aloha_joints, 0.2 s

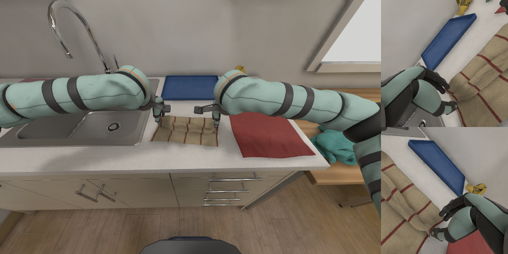R joints 92 52 -62 117 97 -117 124, 522 -91 970, 0 -1 -100, 100 -8 0, 26, tips 13 20 105, 18 59 106, 3 59 106. L joints 96 61 -69 116 92 -95 103, 536 112 971, 0 0 -100, -100 9 0, 27, tips 12 -20 104, 18 -59 105, 3 -59 105. Torso joints 178. Base. Head 0 35. Camera 191 0 1294, 68 0 -73, 0 -100 0
[1.678, 1.068, -1.204, 2.031, 1.599, -1.661, 1.801, 0.34, 0.012, -0.020, 0.104, 0.018, -0.059, 0.105, 0.003, -0.059, 0.105, 1.603, 0.916, -1.077, 2.040, 1.692, -2.042, 2.165, 0.33, 0.013, 0.020, 0.105, 0.018, 0.059, 0.106, 0.003, 0.059, 0.106, 0.178, 0.000, 0.000, 0.000, 0.000, 0.611]

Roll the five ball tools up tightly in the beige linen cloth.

[1.691, 1.071, -1.201, 2.031, 1.619, -1.670, 1.803, 0.37, 0.013, -0.018, 0.104, 0.018, -0.060, 0.105, 0.003, -0.060, 0.105, 1.620, 0.918, -1.076, 2.037, 1.714, -2.049, 2.167, 0.37, 0.013, 0.018, 0.105, 0.018, 0.060, 0.105, 0.003, 0.060, 0.106, 0.178, 0.000, 0.000, 0.000, 0.001, 0.611]
